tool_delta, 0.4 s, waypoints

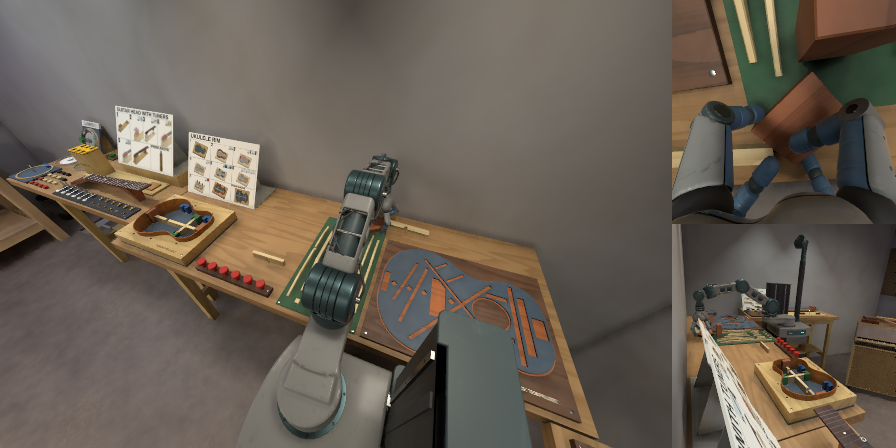R 191 671 729, 2 100 -5, -28 5 96, 76, tips 0 -47 158, 21 0 125, 0 48 157, -21 0 124. Base. Head -69 43. Camera 694, 0 68 73, 100 0 0

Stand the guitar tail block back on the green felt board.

R510499462500500500485t500504499i500500500m500493499r500500501 B500500500 E500500
